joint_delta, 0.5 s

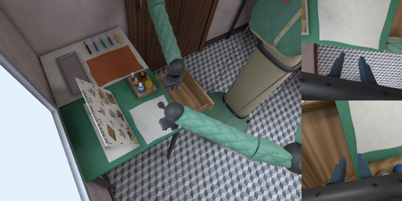R joints 68 44 -109 114 52 -66 -7, 595 -153 882, 10 0 -99, 99 -1 10, 28. L joints 45 29 -63 95 55 -91 -40, 744 69 943, -2 -8 -100, -100 8 1, 34. Torso joints 925. Base. Camera 1007 338 1880, -24 -42 -87, -87 49 0

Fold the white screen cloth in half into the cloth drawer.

R526440532337649510362500 L497450467442444508532500 B500500500
